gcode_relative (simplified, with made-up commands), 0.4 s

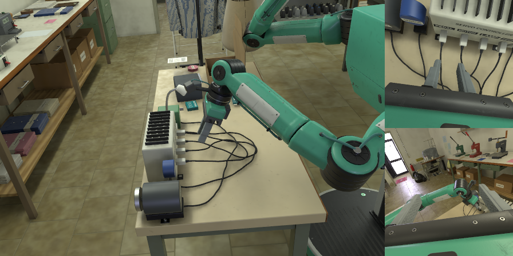R 440 -78 467, 58 81 -7, 81 -59 -6, 110. L 718 124 127, 40 -3 -91, -8 -100 0, 31. Camera 794 975 683, -5 -85 -53, -99 11 -8

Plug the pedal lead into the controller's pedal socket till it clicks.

T2 G91 G1 X-12.1 Y-0.7 Z8.4 A0.3 B-0.6 C0.0 S30.9
